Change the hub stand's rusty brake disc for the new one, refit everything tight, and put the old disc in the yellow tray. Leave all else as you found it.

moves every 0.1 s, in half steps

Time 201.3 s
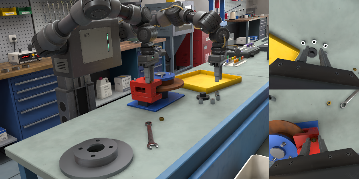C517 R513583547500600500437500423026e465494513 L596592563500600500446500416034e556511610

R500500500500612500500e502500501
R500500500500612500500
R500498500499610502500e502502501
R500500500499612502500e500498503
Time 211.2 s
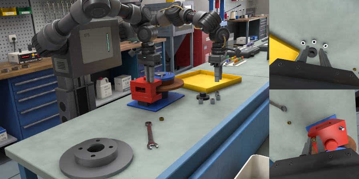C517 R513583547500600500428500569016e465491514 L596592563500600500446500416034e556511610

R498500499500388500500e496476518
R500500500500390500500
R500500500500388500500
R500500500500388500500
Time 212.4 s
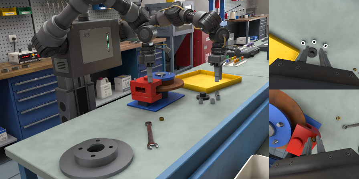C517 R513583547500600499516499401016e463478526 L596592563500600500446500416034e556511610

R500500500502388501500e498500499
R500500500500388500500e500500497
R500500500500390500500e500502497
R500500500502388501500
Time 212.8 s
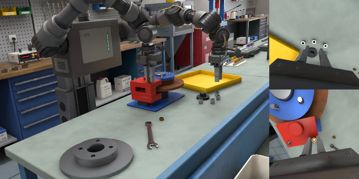C517 R513583547500600499584499446016e463478526 L596592563500600500446500416034e556511610

R500500500502390501500e500500500
R500500500500390500500e501500498
R500500500500390500500e501504493
R500500500500400500500
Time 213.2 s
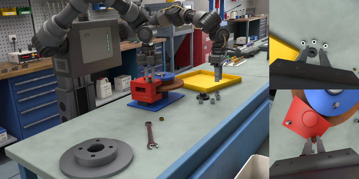C517 R513583547500600500597500525016e463478526 L596592563500600500446500416034e556511610

R500500500502414501510
R500500500500448500500
R500500500500482500500
hold
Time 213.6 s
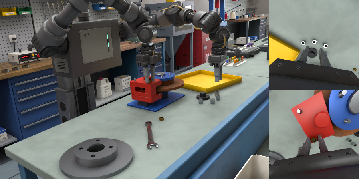C517 R513583547500600500578500562026e463477527 L596592563500600500446500416034e556511610

R500500500500506500500
R500500500500536500500
R500500500500570500500
R498500499500594500500
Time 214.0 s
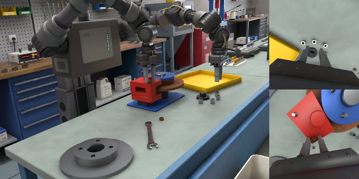C517 R513583547500600500592500540026e463478526 L596592563500600500446500416034e556511610

R498500499500606500500
R499500502500610500500
R499500502500610500500
R500500500500612500500
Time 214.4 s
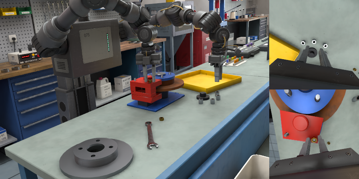C517 R513583547500600500592500461026e463483520 L596592563500600500446500416034e556511610

R500500500499612502500e503518487
R500500500499610502500
R500500500498610499500
R500500500498612499500
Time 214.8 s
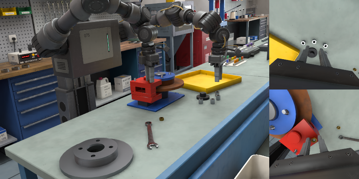C517 R513583547500600500533500406026e464488517 L597592563500600500446500416034e556511610

R497500500500612500500
R500500500500612500500e504518488
R500500500500612500500
R500500500500610500500
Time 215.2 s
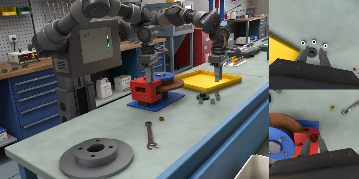C517 R513583547500600500452500412026e465492514 L596592563500600500446500416034e556511610

R500500500500612500500
R500500500499612502500e502500501
R499500502499610502500
R499498502500610500500e499494504
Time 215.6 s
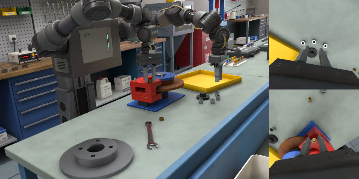C517 R513583547500600500403500477026e466494513 L596592563500600500446500416034e556511610

R500500500500612500500e499496502
R498500499500610500500e500500500
R500500500500612500500e499498502
R500500500500610500500
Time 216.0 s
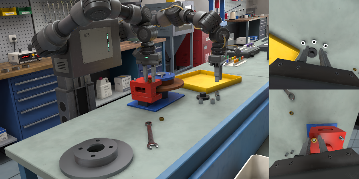C517 R513583547500600500417500556026e465494513 L596592563500600500446500416034e556511610

R499498502500610500500e502502501
R498500499500600500500e500494503
R498500499500584500500
R500500500500552500500
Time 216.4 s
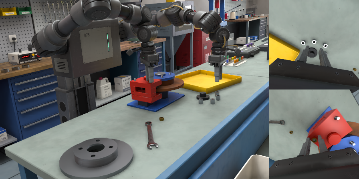C517 R513583547500600500477500597026e465494512 L596592563500600500446500416034e556511610

R500500500
hold
R499500502500500500483
hold
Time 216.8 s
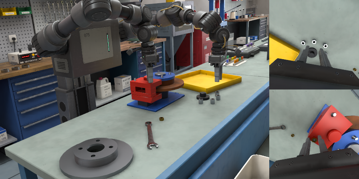C517 R513583547500600500486500599025e465495512 L596592563500600500446500416034e556511610

hold
hold
hold
R500500500500498500493
hold
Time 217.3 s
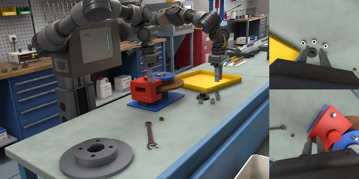C517 R513583547500600500485500599016e465495512 L596592563500600500446500416034e556511610

hold
hold
hold
R500500500500474500500
R500498500500444500500
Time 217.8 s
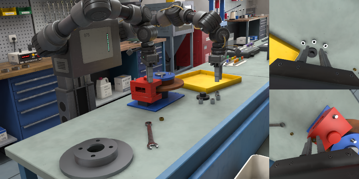C517 R513583547500600500472500596016e465495512 L596592563500600500446500416034e556511610

R500498500500416500500e496480512
R500498500500400500500
R500498500500392500500
R500498500500390500500e498476516
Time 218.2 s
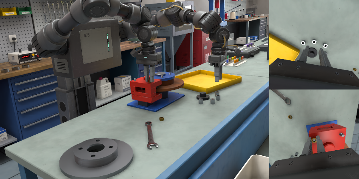C517 R513583547500600500414500551016e465491515 L596592563500600500446500416034e556511610

R500498500500388500500
R500498500500388500500
R500498500500390500500e495476519
R500498500500388500500
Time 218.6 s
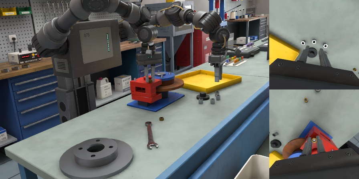C517 R513583547500600500405500470016e464486518 L596592563500600500446500416034e556511610

R499498502500388500500
R499498502500390500500
R499498502500390500500e497476523
R499498502500388500500
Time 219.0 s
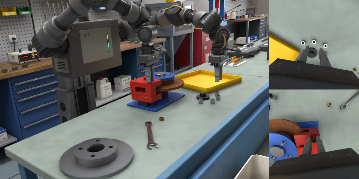C517 R513583547500600500457500410016e463481522 L596592563500600500446500416034e556511610

R500498500500388500500
R500498500500388500500
R498498499500388500500e497492510
R498498499500390500500
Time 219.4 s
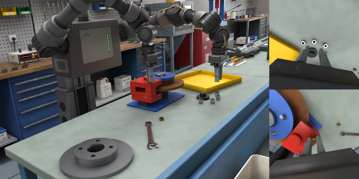C517 R513583547501600500539500408016e463478526 L596592563500600500446500416034e556511610

R498498499500390500500e500500500
R498498499500388500500
R498498499502388501500e501502498
R498498499499392502500
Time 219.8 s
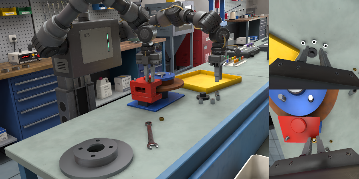C517 R513583547500600500594500466016e462478526 L596592563500600500446500416034e556511610

R498500499500408500500e501504496
R498498499500428500500
R500494500500460500500
R500488500
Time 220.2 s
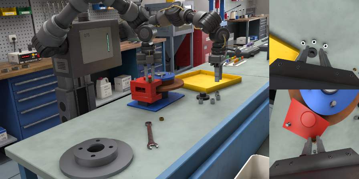C517 R513582547500600500600500509016e462477526 L596592563500600500446500416034e556511610

R500484500
R500486500500500500500
R500492500
hold
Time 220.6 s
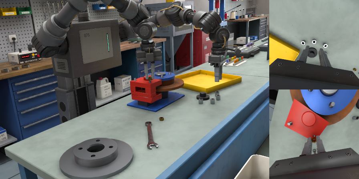C517 R513579547500600500600500509016e461476527 L596592563500600500446500416034e556511610

hold
R500486497500502500500
R501476493500506500500
R503476480500518500500
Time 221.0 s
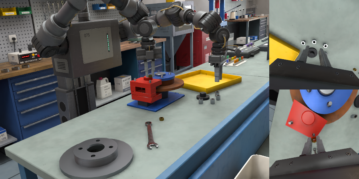C517 R513576546500600500600500505016e460474527 L596592563500600500446500416034e556511610

R504486465500532500500
R512498443500554500500
R516510424500572500500
R517530417500586500500
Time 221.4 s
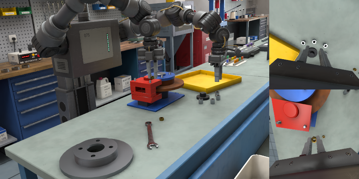C517 R516576533500600500592500462016e459477521 L596592563500600500446500416034e556511610

R513550419499592502500
R514564424497592500500
R515570428498592499500e515580448
R514572430498592499500e512588449
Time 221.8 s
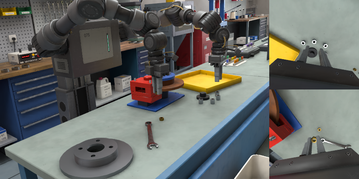C517 R519591516500600500546500411016e462492510 L597592563500600500446500416034e556511610

R513574429498592499500
R511572430498590499500
R511568437499584502500
R510560452499566502500
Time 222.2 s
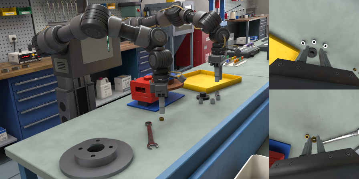C517 R522606502499600501483500401016e464510503 L596592563500600500446500416034e556511610

R507556465498546499500
R505546481498524499500
R502534494498510499500
R500522500
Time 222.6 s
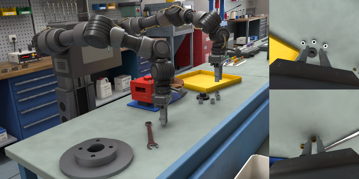C517 R523615498500600500466500406016e466519502 L596592563500600500446500416034e556511610

R499512502
R500506500
R500504500500500500516
hold
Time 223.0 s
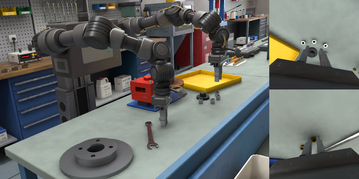C517 R523616498500600500466500406016e466521501 L596592563500600500446500416034e556511610

hold
hold
hold
hold
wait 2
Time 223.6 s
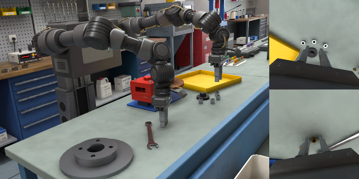C517 R523617498500600500466500406032e466521501 L596592563500600500446500416034e556511610

R500484500
R500462503500500500530
R499434514500502500500
R494414531500506500500
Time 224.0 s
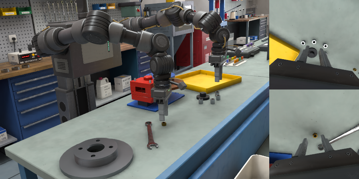C517 R523606500500600500465500406053e465515501 L597592563500600500446500416034e556511610

R491404544500510500500
R488404554500512500500
R489406560502514501500
R489412565502514501500
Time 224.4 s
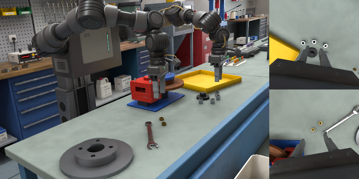C517 R520586512501600500456500410062e461502503 L596592563500600500446500416034e556511610

R488424577500514500500e494436531
R484442589499516502500e496438538
R481464602502516501500e504462534
R482484610502514501500
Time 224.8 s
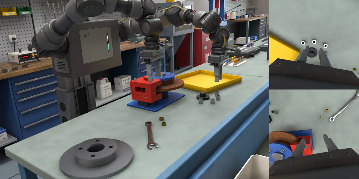C517 R517575532500600500447500415062e460490509 L596592563500600500446500416034e556511610

R482494608500512500500
R482496610500512500500e520480543
R483498603502514501500e520478549
R483500596502512501500
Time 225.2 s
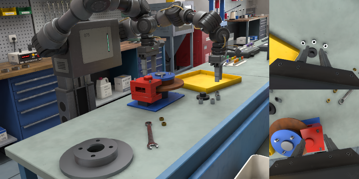C517 R513574555500600499439500421062e465486519 L596592563500600500446500416034e556511610

R487514569502508501500
R494530541
R498538516501502498500
R499538504
